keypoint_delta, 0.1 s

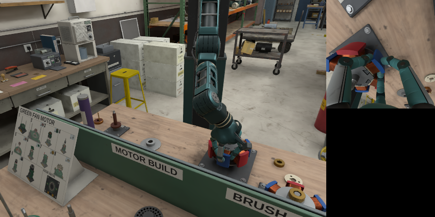R 202 531 609, 4 100 7, -100 3 3, 25, tips 0 -28 151, 8 4 151, -22 13 151. Base. Camera 1383, -1 47 88, 100 3 0

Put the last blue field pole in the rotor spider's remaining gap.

R500498501495501501504500501t500499500i501500500m499500501 B500500500
